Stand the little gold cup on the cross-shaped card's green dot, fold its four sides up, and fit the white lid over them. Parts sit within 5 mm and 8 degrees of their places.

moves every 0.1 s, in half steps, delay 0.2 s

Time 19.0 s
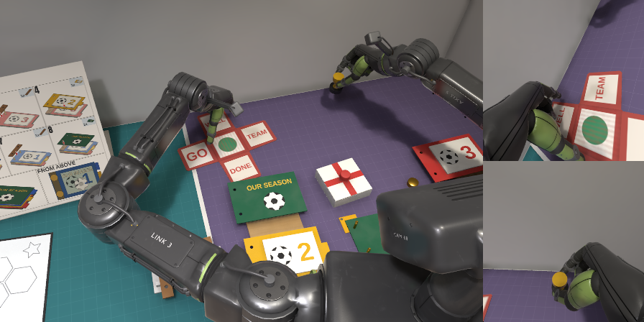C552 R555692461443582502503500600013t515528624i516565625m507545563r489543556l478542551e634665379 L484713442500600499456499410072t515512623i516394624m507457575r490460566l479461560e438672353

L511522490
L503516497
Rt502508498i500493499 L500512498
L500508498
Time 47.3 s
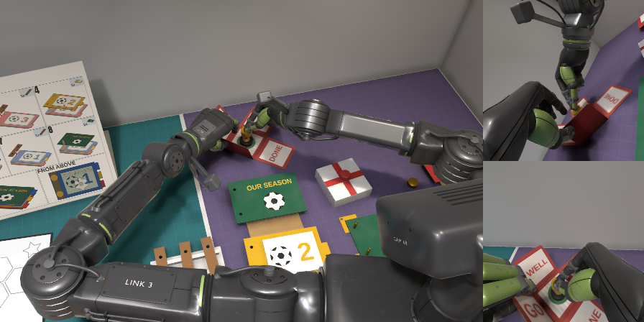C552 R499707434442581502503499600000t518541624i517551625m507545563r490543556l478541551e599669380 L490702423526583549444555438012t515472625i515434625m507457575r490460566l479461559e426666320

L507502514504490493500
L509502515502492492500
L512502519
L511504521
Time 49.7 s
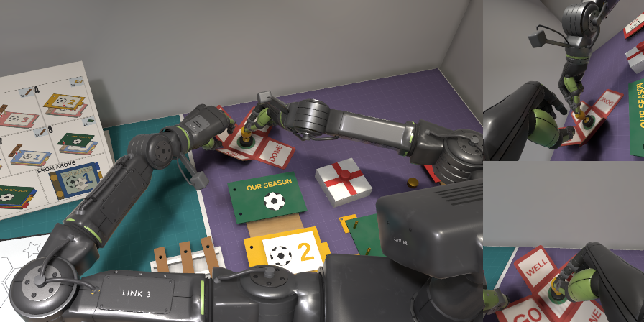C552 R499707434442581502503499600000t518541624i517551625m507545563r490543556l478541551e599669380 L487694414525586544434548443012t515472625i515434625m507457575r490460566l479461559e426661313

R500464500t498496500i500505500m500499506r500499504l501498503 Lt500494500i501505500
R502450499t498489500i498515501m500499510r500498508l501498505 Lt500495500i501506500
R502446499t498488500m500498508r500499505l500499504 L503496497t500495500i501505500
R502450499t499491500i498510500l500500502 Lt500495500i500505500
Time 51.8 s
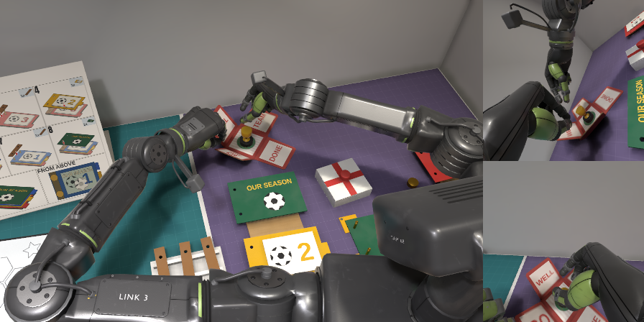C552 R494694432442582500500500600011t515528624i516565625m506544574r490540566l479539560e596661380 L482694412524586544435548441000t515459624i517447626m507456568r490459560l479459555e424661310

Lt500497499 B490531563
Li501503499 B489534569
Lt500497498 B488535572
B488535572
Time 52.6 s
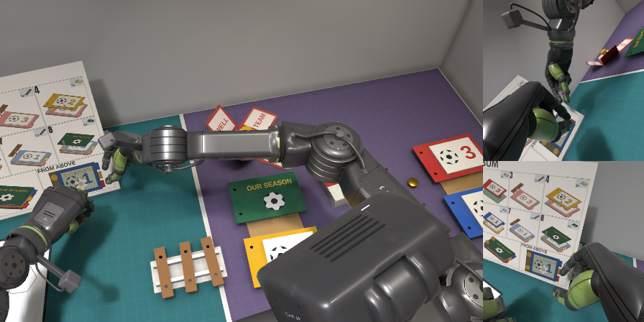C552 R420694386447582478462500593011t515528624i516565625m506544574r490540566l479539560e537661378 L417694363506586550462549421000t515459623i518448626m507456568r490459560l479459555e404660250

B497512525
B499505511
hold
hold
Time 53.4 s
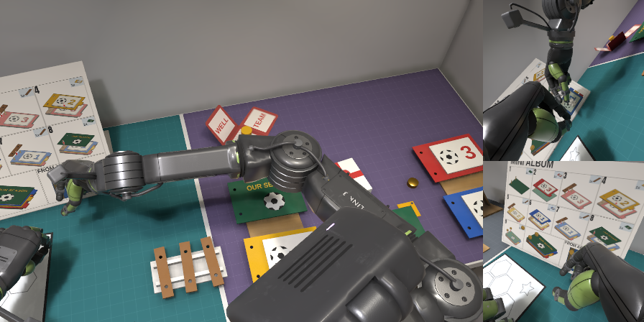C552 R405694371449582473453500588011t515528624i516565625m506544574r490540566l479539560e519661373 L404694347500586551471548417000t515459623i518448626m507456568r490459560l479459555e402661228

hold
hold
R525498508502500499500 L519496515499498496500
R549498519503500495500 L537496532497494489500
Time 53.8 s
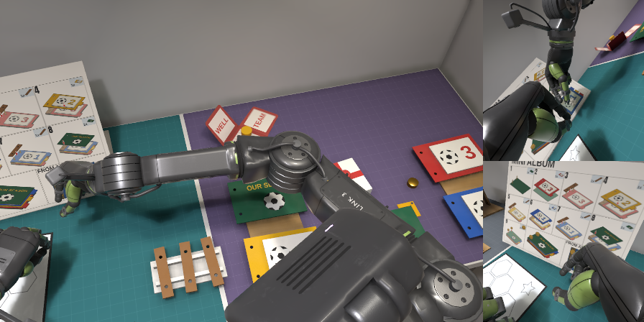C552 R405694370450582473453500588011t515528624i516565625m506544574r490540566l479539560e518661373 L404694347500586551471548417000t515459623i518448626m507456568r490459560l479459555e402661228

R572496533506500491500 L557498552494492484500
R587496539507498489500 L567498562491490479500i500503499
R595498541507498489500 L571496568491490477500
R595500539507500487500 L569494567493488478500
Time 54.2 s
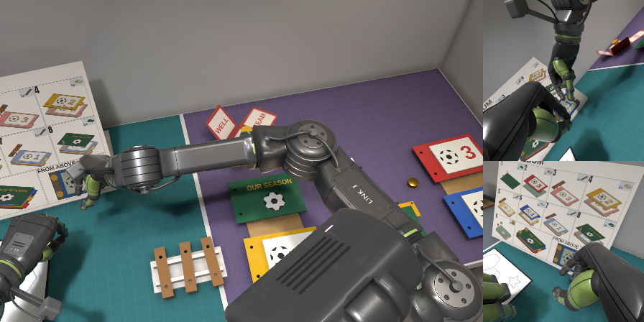C552 R417694376453585476453499588011t515528624i516565625m506544574r490540566l479539560e526660378 L413694355506588547479548415000t515459623i518448626m507456568r490459560l479459555e399665235

R593498538509500488500 L572496566493488478500
R593496538509498488500 L570496563493488478500e492540597
R595498541507498487500 L570496565491488477500e498534603
R593498540507498489500 L570496565491488479500e506538605
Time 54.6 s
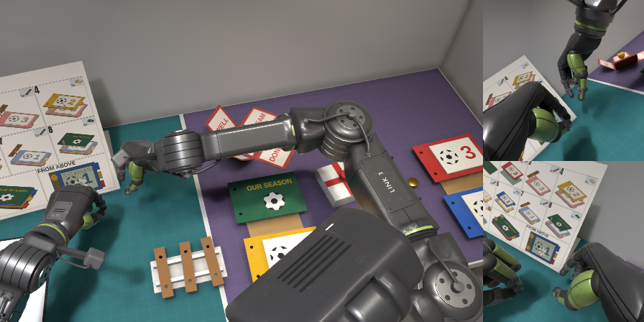C552 R437695385461590481452497588011t515528624i516565625m506544574r490540566l479539560e543657387 L429694369518588543494545411000t515459623i517448626m507456568r490459560l479459555e394678255

R595498541509500490500 L570498565493488478500e516534605
R595498541507500487500 L570498565493488478500
R591498538507498487500 L570498563493490480500
R593500540509498488500 L572496564493490478500
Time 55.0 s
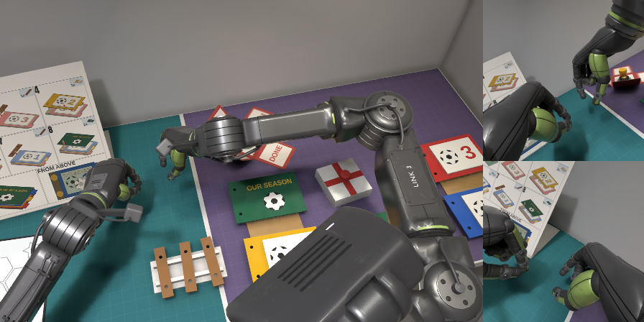C552 R455695393467594486452496587011t515528624i516565625m506544574r490540566l479539560e560655391 L442693382528588540507539408000t515459623i517448626m507456568r490459560l479459555e395686277

R593500540507500487500 L570498563491488477500
R595498541507500487500 L570498565491488477500
R593498540509500490500 L570498565493490480500
R593500538509500490500 L570498563493490480500
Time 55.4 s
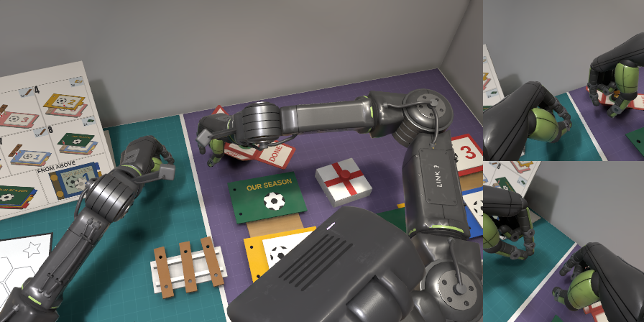C552 R478695403477597492451496587011t515528624i516565625m506544574r490540566l479539560e577654391 L460693398541584536523529407000t515459623i517448626m507456568r490459560l479459555e403691298

R591500538507500487500 L569498563493488478500
R591498540507500487500 L569498563493488478500e559502567
R591498540507500487500 L567498562493488480500e562496563
R591502538509498488500 L567496562493488478500e566498558
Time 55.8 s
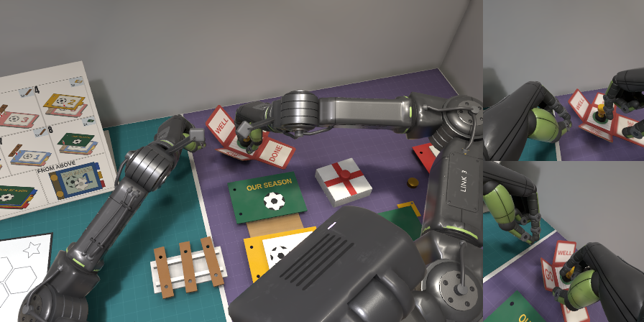C552 R499696413485599498450494586011t515528624i516565625m506544574r490540566l479539560e594655388 L476693412552578535534518408000t515459623i517448626m507456568r490459560l479459555e415694316

R588512537509498488500 L563498560494488476500
R578528532507500487500 L557504552494488476500
R552552522 L548520545494490482500
R524572510 L540536539496494491500
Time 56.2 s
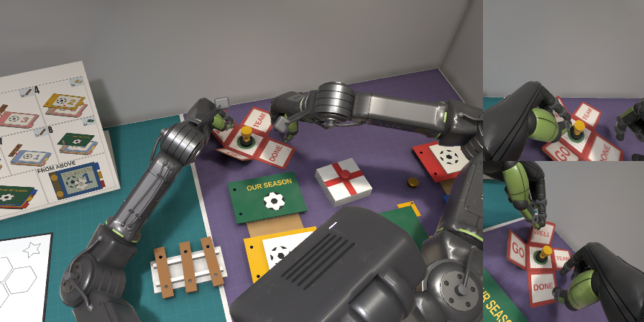C552 R517697421493600504449493586011t515528624i516565625m506544574r490540566l479539560e609657382 L490693425560572535543507410000t515459623i517448626m507456568r490459560l479459555e430693329

R508570502e507520498 L523544522499496496500
R500552498502500500500 L507540504
R497526495 L497524495
L497506497
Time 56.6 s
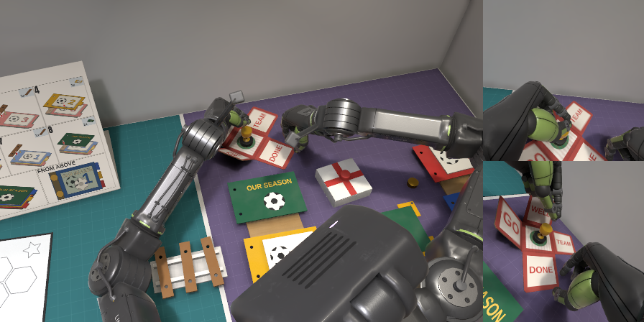C552 R525712425496600505449494586011t515528624i516565625m506544574r490540566l479539560e614662379 L499701433565567535548500412000t515459623i517448626m507456568r490459560l479459555e440695334

L499498498
hold
hold
hold
L497498497
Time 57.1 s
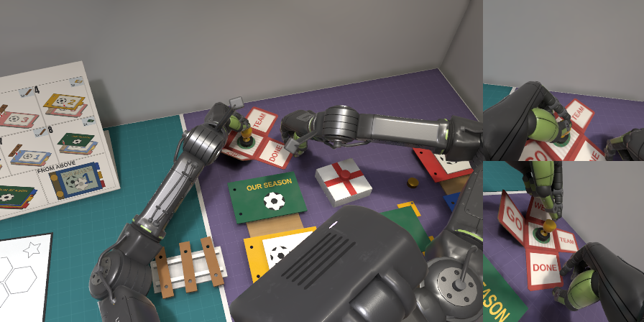C552 R525715424496600506449493586011t515528624i516565625m506544574r490540566l479539560e614663379 L499703433565567536548500412000t515459623i517448626m507456568r490459560l479459555e440698333

R497498497 L495498497
hold
hold
L499496496
hold
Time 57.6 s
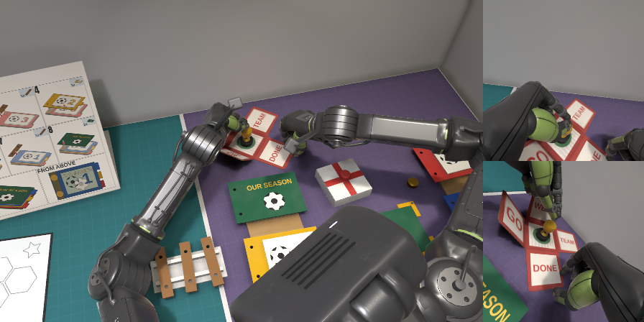C552 R525715424496600506449493586011t515528624i516565625m506544574r490540566l479539560e614663380 L498703433565567536548500412000t515459623i517448626m507456568r490459560l479459555e440698332

R499496498 L500500498
L502514500500502500500
L503524503
L502524500
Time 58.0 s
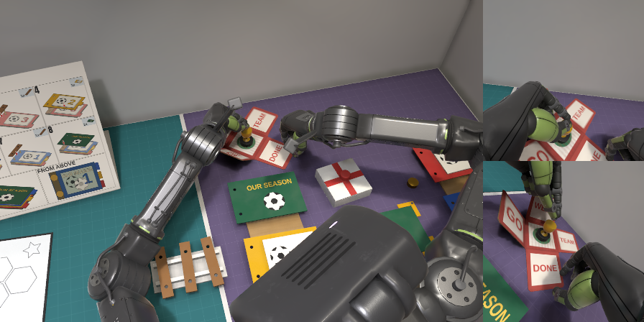C552 R525715424496600506449493586011t515528624i516565625m506544574r490540566l479539560e614663380 L498703433565567536548500412000t515459623i517448626m507456568r490459560l479459555e440698332

L500520498
L499520498t500490497i501510496r500500501
L496522499t501479492i504521490m500500499r499500500
Lt502471486i506529483m500499498r499499498l500500498
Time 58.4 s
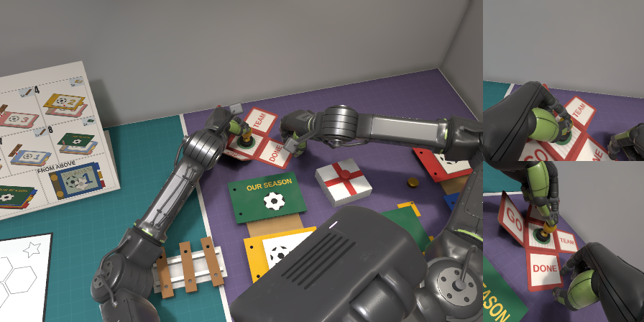C552 R525715424496600506449493586011t515528624i516565625m506544574r490540566l479539560e614663380 L499708433566567535547500412000t517459623i517448626m507456568r490459560l479459555e441700332

Li506528484m500500497
L499522498t502471485m500500497r500499497l500499498
Lm500500497l500499498
Lt502470486i506529484m500499498r500499498
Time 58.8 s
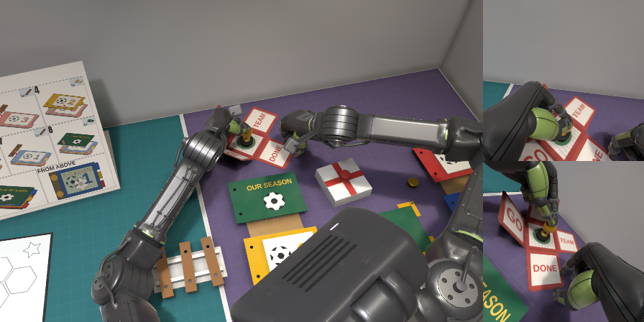C552 R525714424496600506449493586011t515528624i516565625m506544574r490540566l479539560e614663380 L499708434566566536547501412000t517458623i517449625m507456566r490458559l478459553e441700331

hold
R500502502 Lm500499499
R499510504500500498500
R500516506
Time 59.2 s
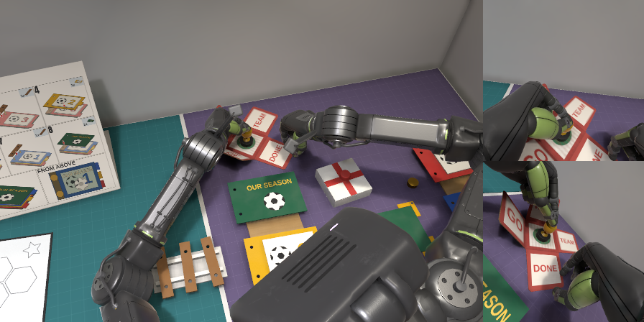C552 R524714424496600506449493586011t515528624i516565625m506544574r490540566l479539560e614663380 L499708433566566536547501412000t518457624i517449625m507455563r490457556l478458551e441701331

R499516504
R498514501
R498510501
R498508501
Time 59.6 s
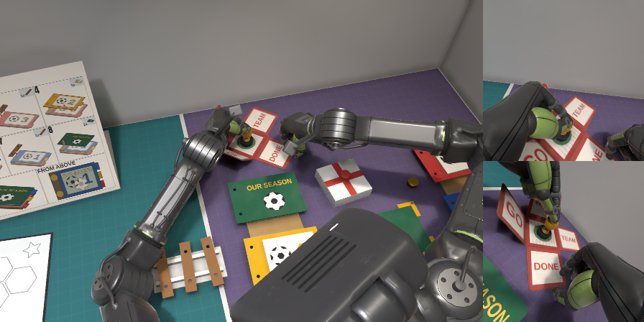C552 R525718425497600506449493586011t515528624i516565625m506544574r490540566l479539560e613664380 L499708433566566536547501412000t518457624i517449625m507455563r490457556l478458551e441701331

R493506502
R491504504
R488504507
R486502507t503502500
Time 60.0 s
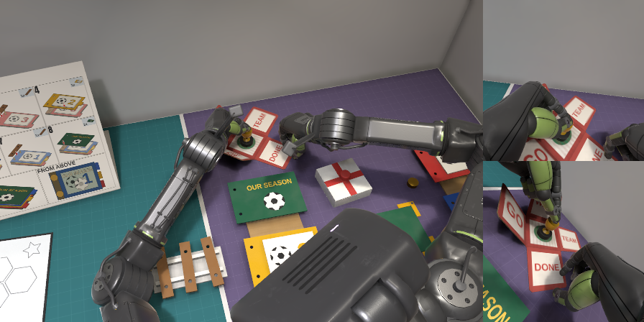C552 R524718425497600506449493586013t513526624i516565625m506544574r490540566l479539560e613664380 L499708433566566536547501412000t518456624i517448625m507455563r490457556l478458551e441701331

R486502505t503504500
R488502505t503504500
R491502504t504505500
hold
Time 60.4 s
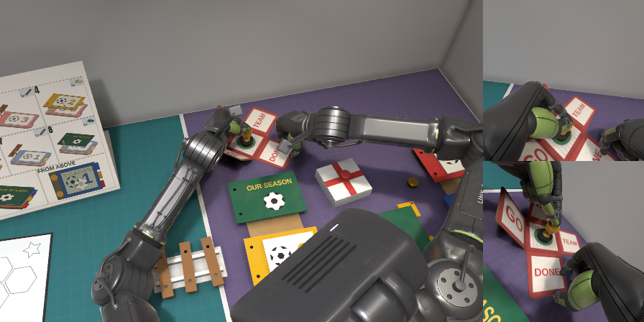C552 R522718426497600506449493586015t513525625i516565625m506544574r490540566l479539560e611664382 L499708433566566536547501412000t518456624i517448625m507455563r490457556l478458551e441701331

Rt505508499
Rt506509499
Rt506510499
Rt507511498
R498498500500500500500
R499492498t508512498
R495484497
R492474498501500502500t507511498
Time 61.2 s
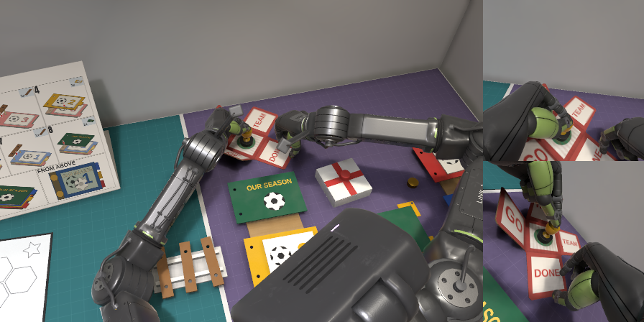C552 R522718426498600505449494586015t513525625i516565625m506544574r490540566l479539560e610664382 L499708433566566536547501412000t518456624i517448625m507455563r490457556l478458551e441701331

R489466501503500505500
R487460503505500512500
R487460503508500517500
R487462503508500518500t507511497
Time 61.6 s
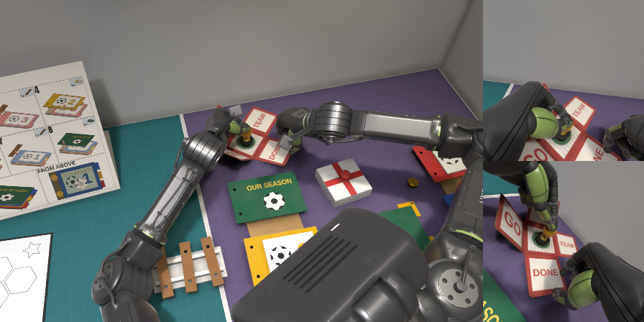C552 R522714426497600506449493585013t514527625i516565625m506544574r490540566l479539560e611663381 L499708433566566536547501412000t518456624i517448625m507455563r490457556l478458551e441701331

R484466504508500517500
R482474506t507509497
R486484505503500505500t506507498
R501494496t505504499
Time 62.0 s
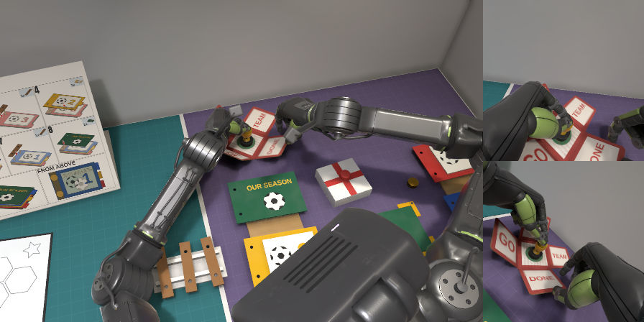C552 R520705427485598512450482585009t516530624i516565625m506544574r490540566l479539560e614662380 L499708433566566536547501412000t518456624i517448625m507455563r490457556l478458551e441701331

R517508490500500500500t503501500
R521520489497500495500t500498501
R521528491t495493502
R517528492504500507500t495493502
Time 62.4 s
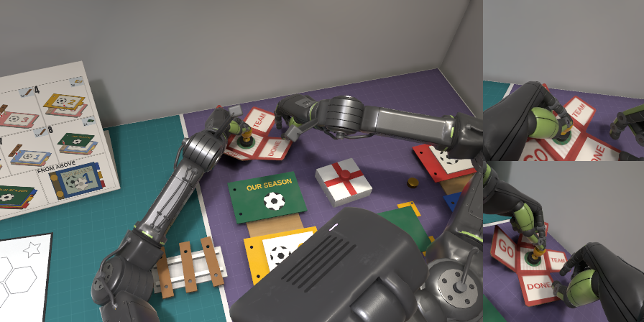C552 R520703427483598513450480584004t521536622i516565625m506544574r490540566l479539560e615662379 L499708433566566536547501412000t518457624i517449625m507455563r490457556l478458551e441701331

R515526491510500519500t496494501
R515526491512500526500
R513524491512500524500t499499500
R503522495507500514500
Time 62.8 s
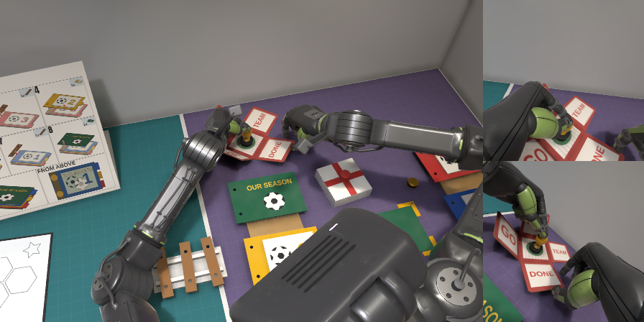C552 R524710425478596515451476584010t516529624i516565625m506544574r490540566l479539560e621666374 L499708433566566536547501412000t518457624i517449625m507455563r490457556l478458551e441701331

R496518499
R496510501
hold
R500500500
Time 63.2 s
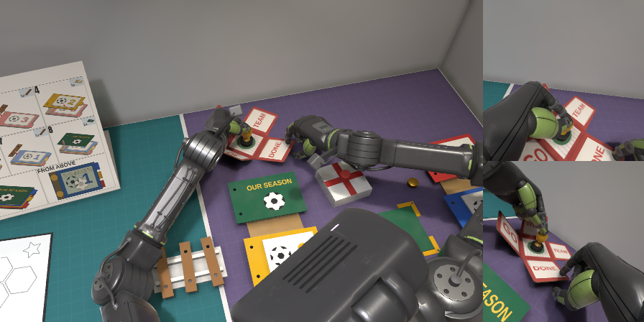C552 R525714424467592520455466582012t515528624i516565625m506544574r490540566l479539560e625669370 L499708433566566536547501412000t518457624i517449625m507455563r490457556l478458551e441701331

hold
hold
hold
R499502504
hold
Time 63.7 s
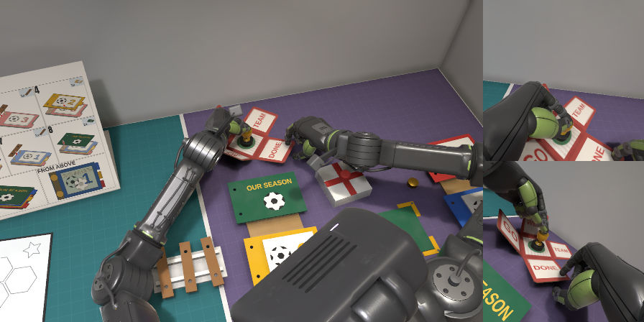C552 R526715424468592520455466582012t515528624i516565625m506544574r490540566l479539560e625670370 L499708433566566536547501412000t518456624i517448625m507455563r490457556l478458551e441701331

hold
hold
R489494503
R482488506
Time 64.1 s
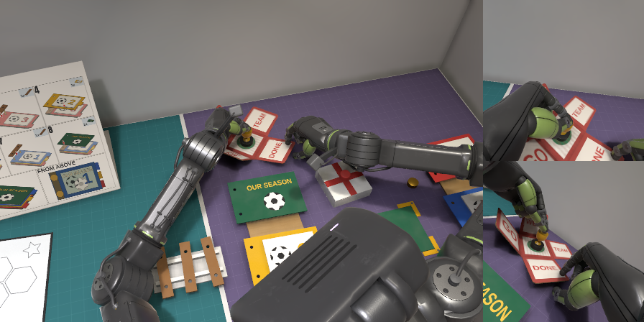C552 R526715424468592520455466582012t515528624i516565625m506544574r490540566l479539560e625670371 L499708433566566536547501412000t518456624i517448625m507455563r490457556l478458551e441701331

R480476507
R482468508
R479464509
R472464511499500498500e474480520 Le504506499
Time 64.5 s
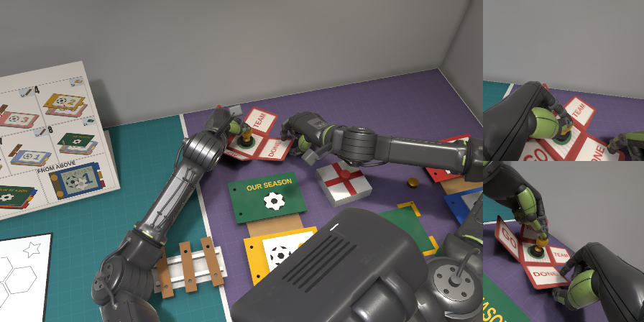C552 R522712425468592520455466582012t515528624i516565625m506544574r490540566l479539560e623669373 L499708433566566536547501412000t518457624i517448625m507455563r490457556l478458551e441701331

R467466516497500495500
R463470517497500495500
R460478519497500495500
R458486520499500496500
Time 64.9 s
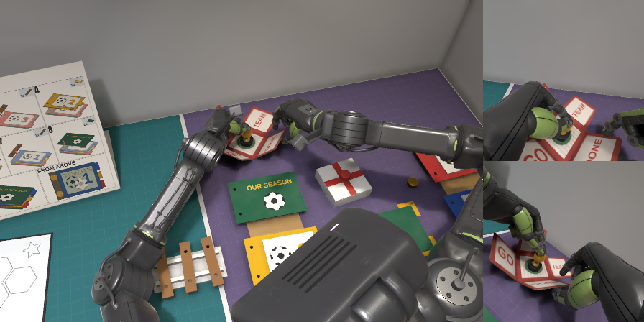C552 R516704428470593519454468583012t515528624i516565625m506544574r490540566l479539560e618665377 L499708433566566536547501412000t518457624i517449625m507455563r490457556l478458551e441701331

R460494521499500496500
R464500518
R469504515499500498500
R474508512
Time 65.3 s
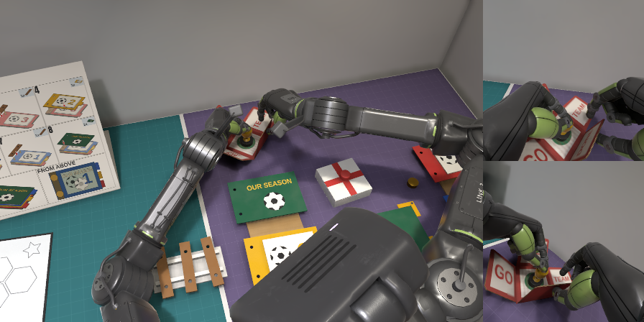C552 R508702432473595518453471583012t515528624i516565625m506544574r490540566l479539560e609663383 L499708433566566536547501412000t518457624i517449625m507455563r490457556l478458551e441701331

hold
R500500498
R521494489
R538488481501502502500
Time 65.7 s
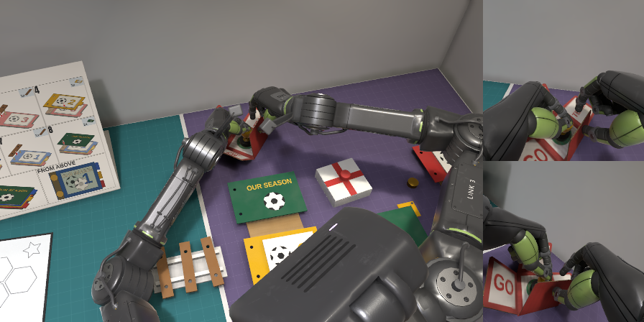C552 R504703434474595517452472583012t515528624i516565625m506544574r490540566l479539560e603663385 L499708433566566536547501412000t518457624i517449625m507455563r490457556l478458551e441701331

R550488474503500505500
R556486473503500505500
R548472483
R533456498500502502500
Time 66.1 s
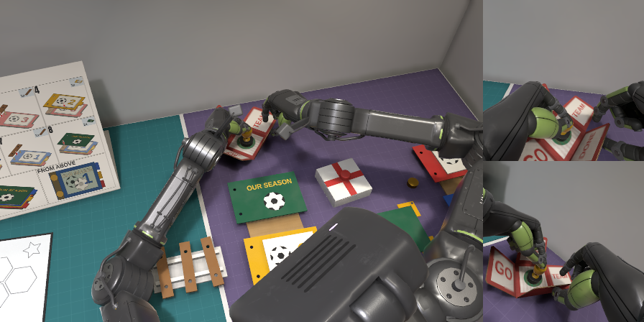C552 R513701430471594518453470583012t515528624i516565625m506544574r490540566l479539560e611664381 L499708433566566536547501412000t518457624i517449625m507455563r490457556l478458551e441701331

R519468515493512496500 L496520499
R513492530487524493500
R509506539484530490500 L496522499
R509512546484530490500e461482523
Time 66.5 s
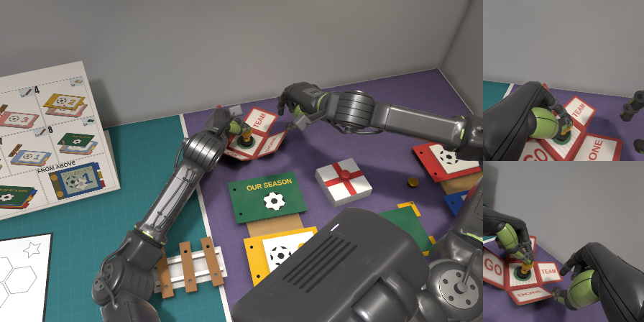C552 R520695431473595518459472587012t515528624i516565625m506544574r490540566l479539560e618662377 L499708433566566536547501412000t518456624i517448625m507455563r490457556l478458551e441701331

R507512547486528490500
R503512546486528490500
R497512545486528490500
R489512543486528490500
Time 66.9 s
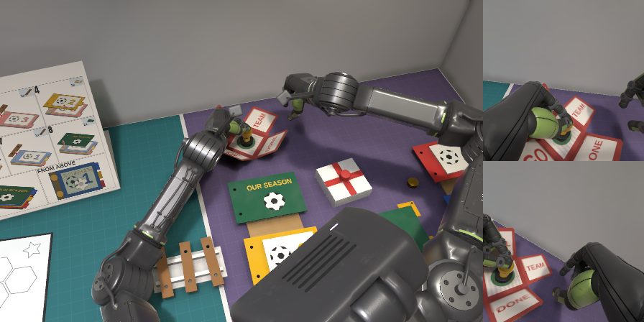C552 R523698440483598511478485596012t515528624i516565625m506544574r490540566l479539560e610659382 L499708433566566536547501412000t518457624i517448625m507455563r490457556l478458551e441701331

R481512541486528490500
R477512540486528490500
R477512535486528488500
R478516531488528491500
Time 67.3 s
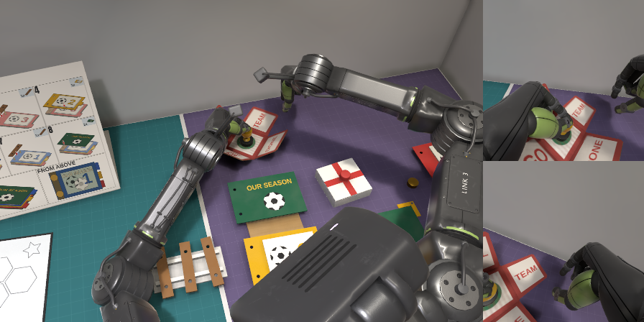C552 R520701450492600502498498600012t515528624i516565625m506544574r490540566l479539560e596657388 L499708433566566536547501412000t518457624i517449625m507455563r490457556l478458551e441701331

R480528528489522493500
R484540523493516494500 L498520500
R491546512
R497542503500502498500
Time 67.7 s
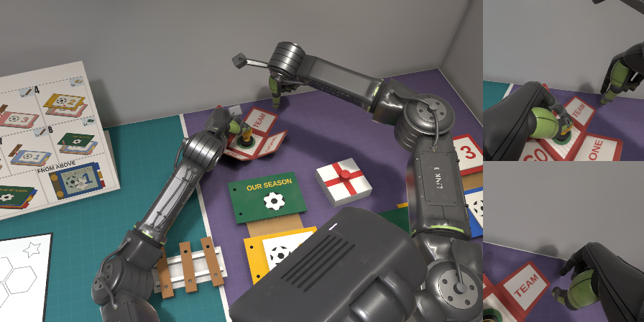C552 R516706456498600493517507598012t515528624i516565625m506544574r490540566l479539560e580657391 L499708433566566536547501412000t518457624i517449625m507455563r490457556l478458551e441701331

R500526500
hold
hold
hold
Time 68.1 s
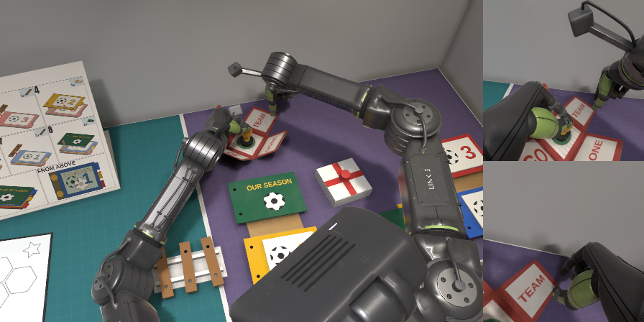C552 R516713457499600493519507598012t515528624i516565625m506544574r490540566l479539560e575661392 L499708433566566536547501412000t518457624i517449625m507455563r490457556l478458551e441701331

hold
hold
R500498498
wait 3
R502502499
R504514499500500502500
R502520499
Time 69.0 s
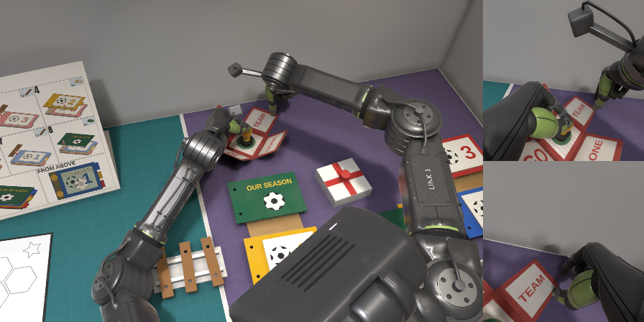C552 R516713457499600493519507598012t515528624i516565625m506544574r490540566l479539560e576661392 L499708433566566536547501412000t518457624i517449625m507455563r490457556l478458551e441701331

R500516498
R499508496
R498504491
R495502488
